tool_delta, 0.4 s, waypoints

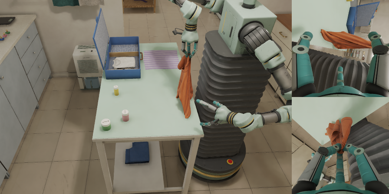R 233 686 1135, 2 100 -4, 89 0 47, 0, tips 0 -4 147, 3 9 147, -10 4 149. L 316 881 897, -60 34 72, -58 -81 -9, 142, tips 0 83 146, 71 -41 147, -71 -41 146. Base. Camera 1855, 0 66 75, 100 1 0

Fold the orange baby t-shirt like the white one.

R498508500500500499548t500531476i468474464m540479461 L499500500500500500500t500501500i499500500m500500500 B505507489
